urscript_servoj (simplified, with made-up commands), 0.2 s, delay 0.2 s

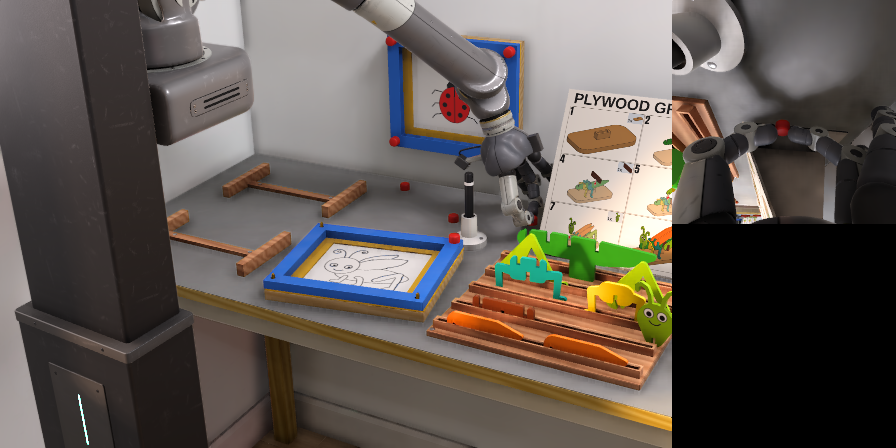R joints -10 92 -44 63 36 39 -48, 706 -248 37, 6 -35 -93, 99 16 0, 12, tips 0 -20 158, 30 115 164, 0 15 160, -30 112 167. Torso joints 952. Base. Camera -881 -1006 826, 72 55 -41, 59 -81 -6
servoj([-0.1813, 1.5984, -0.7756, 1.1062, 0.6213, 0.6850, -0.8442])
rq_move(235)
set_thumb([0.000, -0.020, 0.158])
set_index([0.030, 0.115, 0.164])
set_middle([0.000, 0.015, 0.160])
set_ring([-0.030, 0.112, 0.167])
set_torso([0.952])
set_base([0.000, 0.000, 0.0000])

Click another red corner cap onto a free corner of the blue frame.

servoj([-0.2314, 1.2908, -0.6660, 1.5480, 0.6949, 0.4487, -1.0978])
rq_move(255)
set_thumb([0.000, -0.014, 0.155])
set_index([0.030, 0.102, 0.173])
set_middle([0.000, 0.004, 0.154])
set_ring([-0.030, 0.099, 0.175])
